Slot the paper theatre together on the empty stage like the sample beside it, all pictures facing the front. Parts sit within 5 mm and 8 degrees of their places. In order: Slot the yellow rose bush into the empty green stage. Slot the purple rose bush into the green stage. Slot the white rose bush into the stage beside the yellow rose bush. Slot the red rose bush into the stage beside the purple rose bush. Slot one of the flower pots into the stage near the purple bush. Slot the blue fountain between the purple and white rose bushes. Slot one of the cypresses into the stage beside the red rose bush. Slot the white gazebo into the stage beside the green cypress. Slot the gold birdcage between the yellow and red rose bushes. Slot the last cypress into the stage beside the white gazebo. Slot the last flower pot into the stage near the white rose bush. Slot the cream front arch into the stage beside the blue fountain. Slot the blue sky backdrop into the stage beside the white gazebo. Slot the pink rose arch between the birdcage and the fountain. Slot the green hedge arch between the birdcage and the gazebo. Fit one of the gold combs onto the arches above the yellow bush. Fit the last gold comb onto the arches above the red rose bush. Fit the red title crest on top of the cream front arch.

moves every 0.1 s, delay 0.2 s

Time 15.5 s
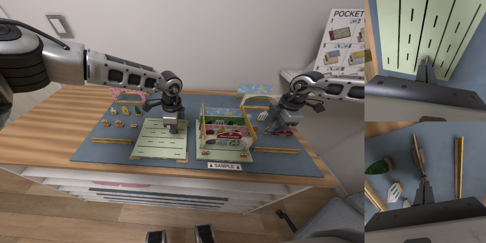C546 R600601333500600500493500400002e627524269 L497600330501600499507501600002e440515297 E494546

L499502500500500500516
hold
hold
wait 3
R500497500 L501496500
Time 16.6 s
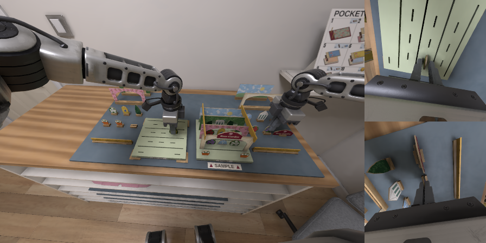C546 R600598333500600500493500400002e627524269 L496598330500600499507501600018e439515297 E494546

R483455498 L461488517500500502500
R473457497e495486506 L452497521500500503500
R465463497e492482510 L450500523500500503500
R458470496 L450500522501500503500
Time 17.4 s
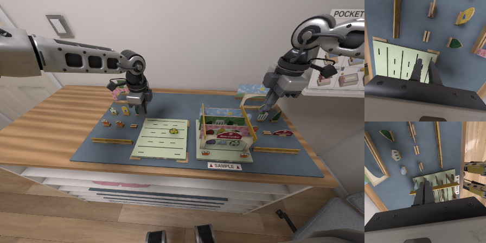C546 R576568330500600500493500400002e623514274 L461590346493600500507500600018e423513292 E494546

R447496494 L451499523501500504500
R448499494 L451500522500500504500
R448501495 L451500522501500503500
R447501495 L453499521501500502500
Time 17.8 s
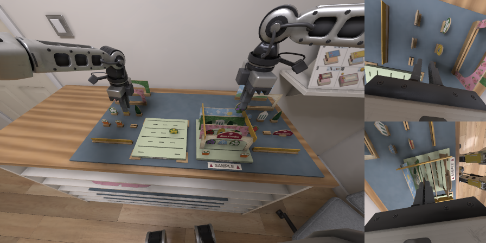C546 R550565327501600500493500400002e609506287 L437590357488599500507501600018e420517292 E494546

R447502495e463490522 L456499520501500502500
R448503494e459490520 L468503514500500502500
R448504495 L485509507
R448505494 L497509502
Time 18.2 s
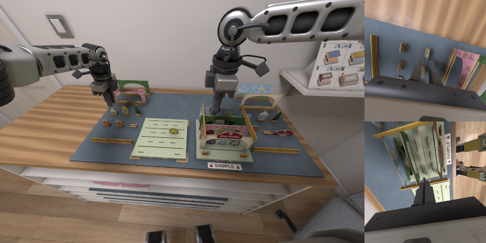C546 R530566325500600500493500400002e597503294 L420590364485599501506500600018e421522293 E494546

R448507494 L500505501
R448509495500501501500
R449511495
R450514495e452506507
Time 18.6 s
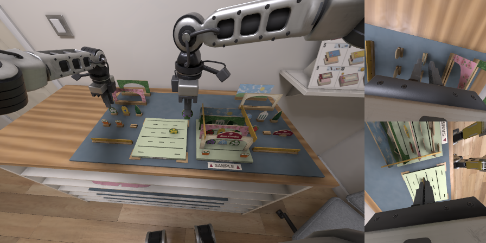C546 R505569323500600499493499400002e573502304 L418592365485599501507500600018e423525294 E494546

R451518495e452508504
R454523495
R458530495
R468536497
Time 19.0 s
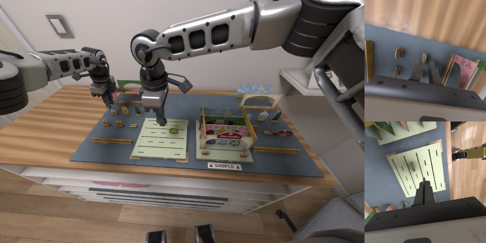C546 R486575321500600499492499400002e557505306 L418593365485599501506500600018e423525294 E494546

R480539498
R490534499
R497524500
R500512500
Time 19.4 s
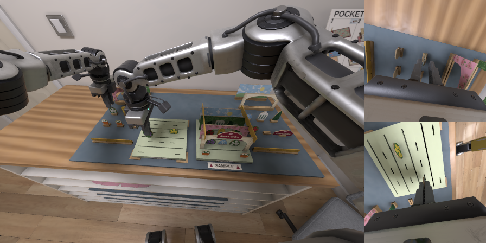C546 R474591319500600499492499400002e542514306 L418593365485599501506500600018e423525294 E494546

R501505500
hold
hold
hold
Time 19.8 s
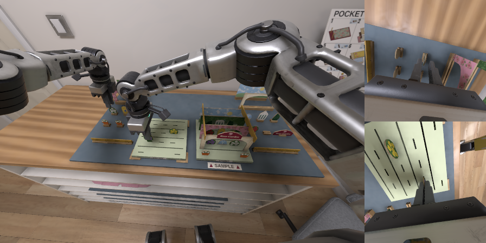C546 R473596319500600500492500400002e540518306 L418593365485599501506500600018e423525294 E494546

R500499501 L500503500
R501500502 L500508500
L500514500
R500502501 L500518500
R500504500 L501515500
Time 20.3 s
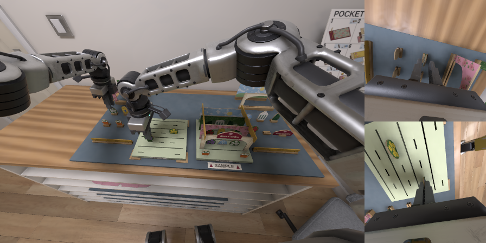C546 R473596320500600500492499400002e541518306 L418595365485599501506500600018e423526294 E494546

R500506500 L501510500500500500482
R500506500 L500505500
R500507500
R500507500
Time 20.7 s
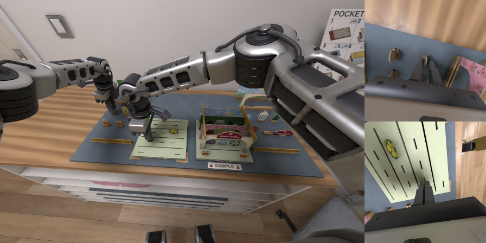C546 R473598320500600499492499400002e540519306 L418601365485599501506500600004e424530295 E494546

R500507500
hold
hold
hold
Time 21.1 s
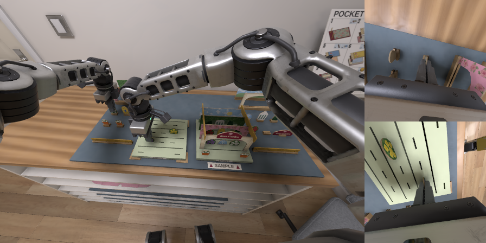C546 R473600320500600500492500400002e540521307 L418601365485599501506500600002e424530295 E494546

hold
R500502500499500500516
hold
R500501500500500500500
hold
R500496500 L500497500
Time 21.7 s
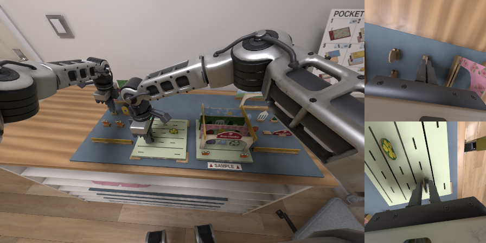C546 R473600320500600499492499400018e540521307 L418601365485599501506500600002e424530295 E494546

R501490501 L500492500
R506480501 L501481499
R514469502 L504471498
R525464503 L515472491
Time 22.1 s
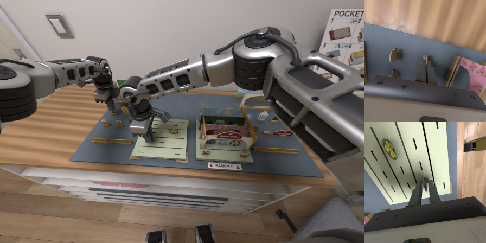C546 R474597320500600499493499400018e542518307 L418598365485599501506500600002e423527294 E494546

R536465504 L532484481
R545471506500500501500e546477498 L543495474e489475491
R550477507 L546499472
R552483507 L546500472
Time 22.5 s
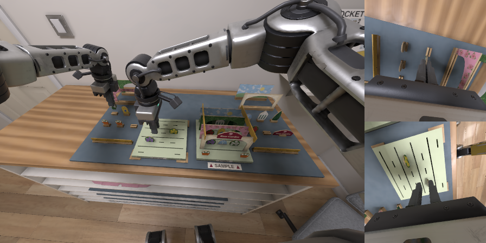C546 R484584321499600499493499400018e552511307 L425589361485599501506500600002e419520292 E494546

R553487507 L545501472
R554489507500500500500 L545501473
R554491507 L546500473
R555494507500500500500e548499481 L546500472
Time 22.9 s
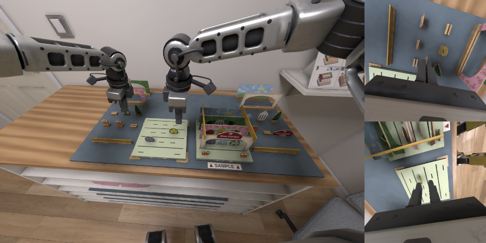C546 R509575324498600500493500400018e580505303 L447589348484599501506500600002e419511290 E494546

R554495507500499501500e545501479 L546501472499501500500
R554496507 L545501473
R555498508500500500500 L545501473e524491505
R555499508 L545502473
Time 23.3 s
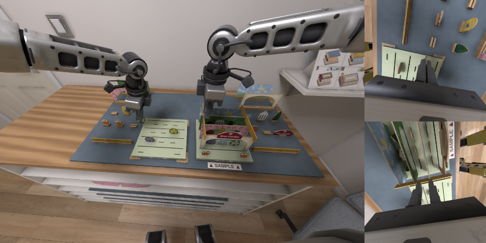C546 R530573327497600500493500400018e596505296 L465589337484599501507500600002e424508291 E494546

R555499507500500500500 L545502473
R554501507 L543504474
R554505507500500500500e525511475 L538507477
R552513507e521513478 L526511484
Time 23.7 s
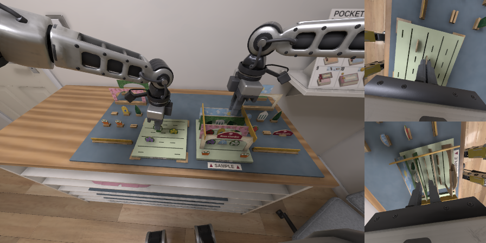C546 R557572330496600500493500400018e615511283 L487590324484599501507501600002e438506294 E494546

R549521507500500500500e518514480 L512513493
R539530505 L503511499
R526537504
R514535502
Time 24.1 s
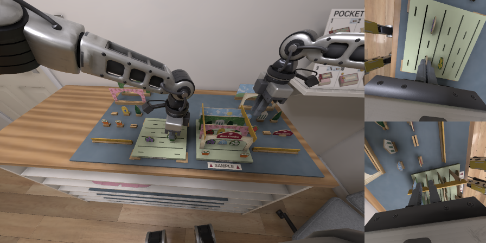C546 R576577333495600500493500400018e622515275 L496594318484599501507501600002e444507296 E494546

R505526500
R500514500
R499505500
hold
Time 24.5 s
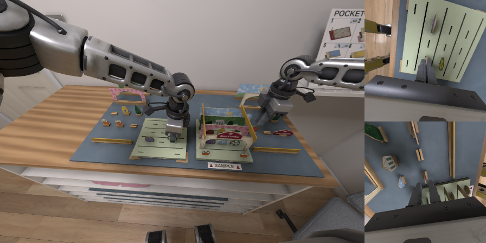C546 R584591334495600500493499400018e624520274 L496595318484599500507501600002e444508296 E494546

R500500500
hold
R500502500 L500501500
R500505500 L500502500
R500511499 L500503500
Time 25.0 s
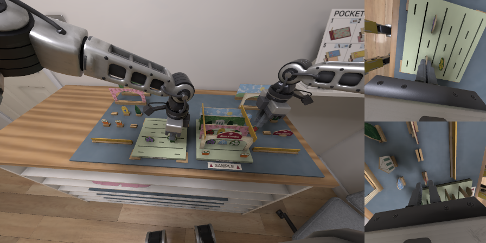C546 R584592334495600500493500400018e624521274 L496595318484599500507501600002e444508296 E494546

R500517499 L500504500
R500517500 L500506500
R500513500 L500508500
R500507500501500501482 L500508500
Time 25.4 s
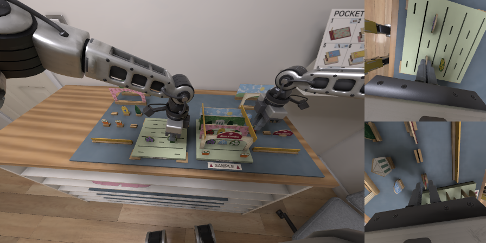C546 R584598334495600500493500400018e623522275 L496597318484599500507501600002e444509296 E494546

L500508500
L500506500
hold
hold
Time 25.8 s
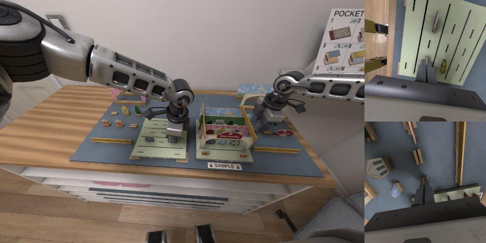C546 R584601334494600501493500400002e623523275 L496600318484599500507501600002e445510297 E494546

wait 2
L499503500500500500516
hold
L500501500
hold
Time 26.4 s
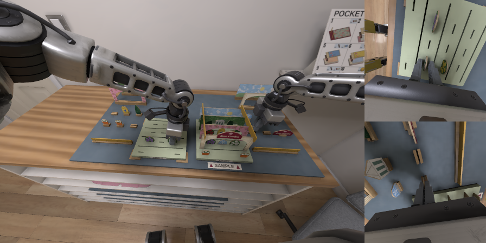C546 R584601334494600501493500400002e623523275 L496600318484599500507501600018e445511297 E494546

R500497500 L500496500
R500491500 L499490500
R500480500 L494482502500500499500
R499468500e501489496 L484474505
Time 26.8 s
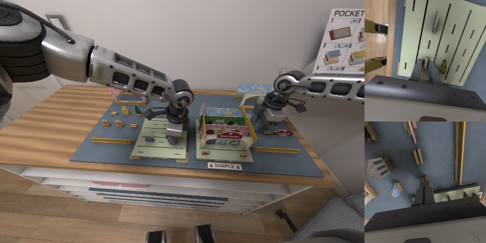C546 R584600334494600501493500400002e623523275 L496599318484599500507501600018e445511296 E494546

R496458500e500484496 L471476510500500498500
R493452499e499484497 L459485514500500498500
R486452499e496486502 L452494516500500497500
R477455500499500500500 L451498517500500497500
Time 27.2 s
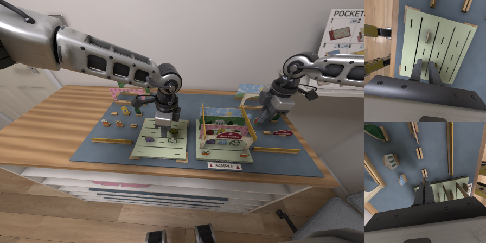C546 R583585334494600501493501400002e624519273 L487590321487599501507500600018e437505294 E494546

R466464500 L450500517500500497500
R457476500 L450501517500500497500
R451487499 L450501517500499497500e471506486
R448496499 L450500517500499498500e475505486
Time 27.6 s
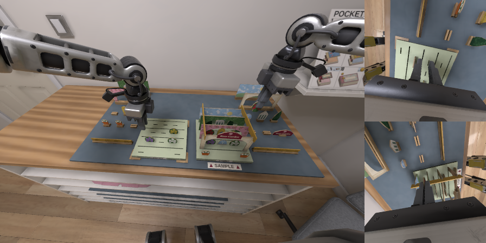C546 R571567333495600500493500400002e621513276 L465589329492600501507500600018e419506288 E494546

R447500499 L451500518500500497500e477506486
R447502499 L450501517500500497500e479510488
R448502499 L450502517500500498500e482511489
R448503499 L450502517500500498500
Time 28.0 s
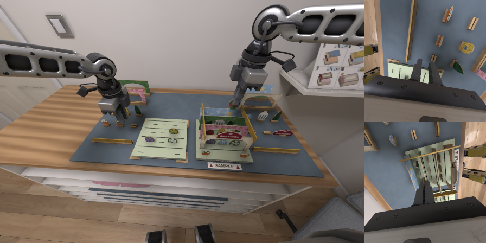C546 R546565333495600500493500400002e606506289 L441589337497600500507500600018e405510280 E494546

R448504499e461492521 L453503516500500498500
R448505499e459494519 L458505515500500498500
R448506499e457497517 L469509511
R448507499500501501500 L486512505
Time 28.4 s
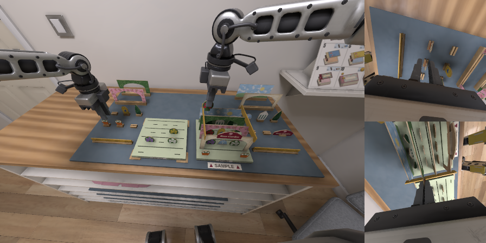C546 R526567333495600500493500400002e594503297 L422590343500600500507500600018e400514278 E494546

R448509499 L497510502
R449511499 L500505500
R450514499
R451517499
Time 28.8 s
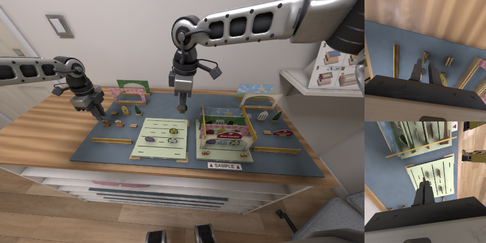C546 R503570332495600500492499400002e574503304 L416594345500600500507500600018e400518278 E494546

R454522499
R458529499
R467535500
R478538500
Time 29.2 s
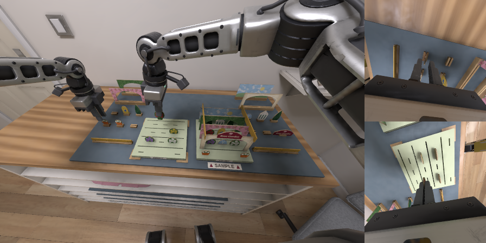C546 R482578332494600500492499400002e554509307 L416594345500600500507500600018e400518278 E494546

R489533500
R497523500e494509500
R500512501
R501505500
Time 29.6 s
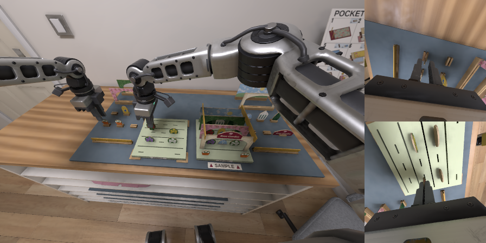C546 R474593332494600500492499400002e542519307 L416594345500600500507500600018e400518278 E494546

hold
hold
hold
R500501500 L500503500
R500502500 L500506500
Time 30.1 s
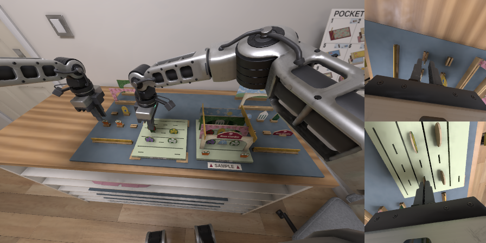C546 R474596332494600500492500400002e542520307 L416595345500600500507500600018e400518278 E494546

R500504500 L500511500
R500505500 L500513501
R500507500 L500512500
R500507500 L500508500500500500482
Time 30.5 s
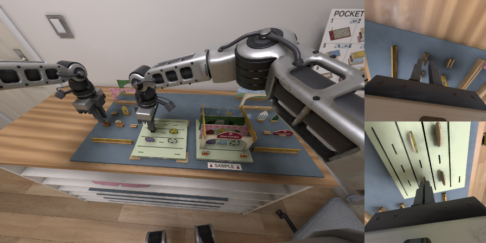C546 R474597332494600500492500400002e542521307 L416599345500600500507500600018e400520279 E494546

R500507500 L500504500
R500507500
R500506500
hold
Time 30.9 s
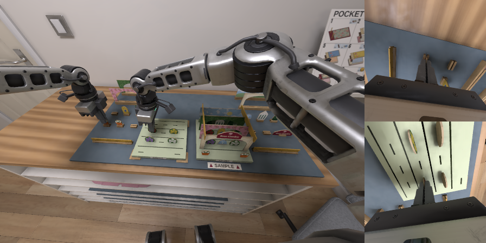C546 R474600332494600500492500400002e541522307 L416601346500600500507500600002e400521280 E494546

hold
R500502500499500500516
hold
hold
